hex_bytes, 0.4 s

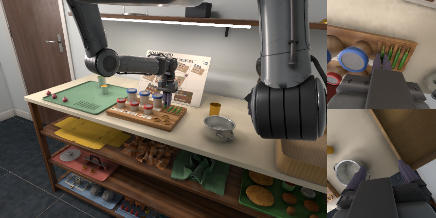R 385 331 654, 25 94 23, 66 0 -75, 94. L 33 433 971, 0 100 0, 91 0 -42, 9. Base. Camera 1289, 1 43 90, 100 -3 0

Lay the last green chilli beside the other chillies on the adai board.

80080080080080080000080F80385F800800800ED6800800800
